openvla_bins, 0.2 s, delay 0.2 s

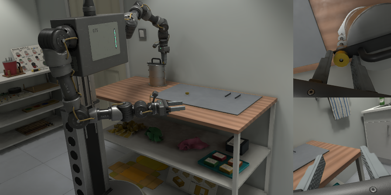R 177 41 1441, 100 -9 5, 7 31 -95, 64. L 137 -282 2206, 6 95 32, -36 -27 89, 33. Base. Camera 1438, -7 -95 -32

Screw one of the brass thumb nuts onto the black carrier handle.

128 128 128 128 128 128 148 128 128 129 128 128 128 38 128 128 128
